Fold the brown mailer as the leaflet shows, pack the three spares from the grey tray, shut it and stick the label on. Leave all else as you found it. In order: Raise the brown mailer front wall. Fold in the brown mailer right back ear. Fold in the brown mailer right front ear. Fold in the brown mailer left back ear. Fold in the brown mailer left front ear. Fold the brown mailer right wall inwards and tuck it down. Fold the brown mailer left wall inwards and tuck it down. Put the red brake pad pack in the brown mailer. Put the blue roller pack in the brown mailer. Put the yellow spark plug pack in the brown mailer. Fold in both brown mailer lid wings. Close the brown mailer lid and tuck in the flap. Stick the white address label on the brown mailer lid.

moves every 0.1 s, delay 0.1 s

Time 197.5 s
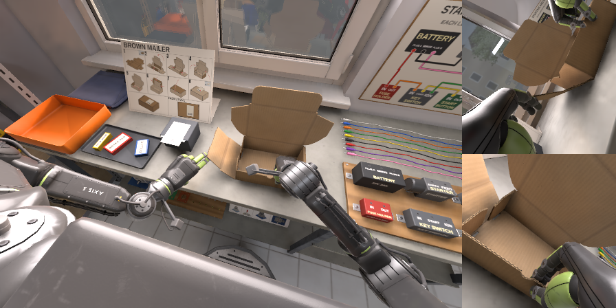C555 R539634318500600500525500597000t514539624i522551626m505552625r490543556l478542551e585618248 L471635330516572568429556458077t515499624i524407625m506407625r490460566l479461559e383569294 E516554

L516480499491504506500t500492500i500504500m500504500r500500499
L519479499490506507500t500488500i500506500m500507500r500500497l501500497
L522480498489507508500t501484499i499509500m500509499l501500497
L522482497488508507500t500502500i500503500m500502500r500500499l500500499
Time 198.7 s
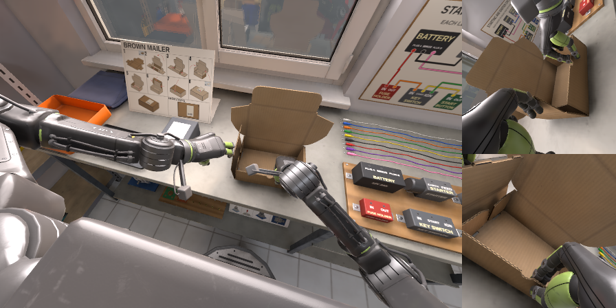C555 R539635318500600500525500597000t514539624i522551626m505552625r490543556l478542551e585618248 L490621329511593536408523469060t515491624i523416625m506415625r490460566l479461559e391554307 E516554

L513498500495508501500t500494500i500504500m500503500r500500499l500500499
L511499500495507500500t500488500i500506500m500505500r500500497l500500497
L506499500t500499500i501500500m500501500r500500499l501500500
Lt500503500i501497500r500500501l500500501
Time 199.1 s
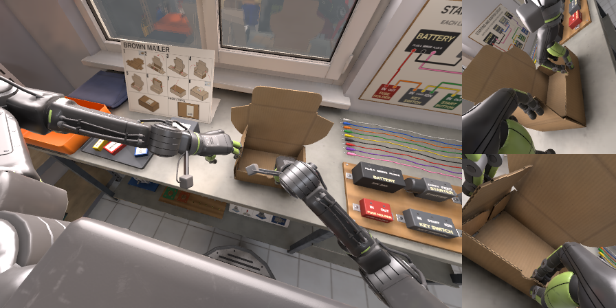C555 R539635318500600500525500597000t514539624i522551626m505552625r490543556l478542551e585618248 L495620329513595527404519479051t515485624i523420625m506418625r490460565l479461558e395549311 E516554

Lt500506500
Li500496500l500500501
L502499499500501500500
L507500499498504499500
